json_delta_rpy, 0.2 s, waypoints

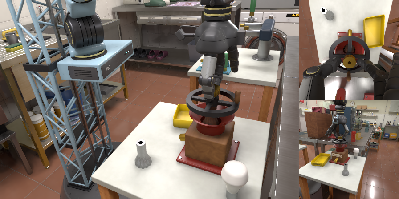R 618 -278 1071, 0 0 -100, 20 98 0, 43, tips 0 -35 176, 30 121 160, 0 32 178, -30 121 160. Camera 647 -838 1357, -31 81 -50, 95 31 -8

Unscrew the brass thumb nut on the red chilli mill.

{"arm": {"position": {"x": -0.5, "y": 0.1, "z": 0.3}, "rotation": {"roll": 0.0, "pitch": 0.0, "yaw": -23.0}, "thumb": {"thumb_x": 0.0, "thumb_y": -0.1, "thumb_z": -0.1}, "index": {"index_x": 0.0, "index_y": 2.9, "index_z": -2.5}, "middle": {"middle_x": 0.0, "middle_y": 0.1, "middle_z": -0.1}, "ring": {"ring_x": 0.0, "ring_y": 4.0, "ring_z": -3.0}}}
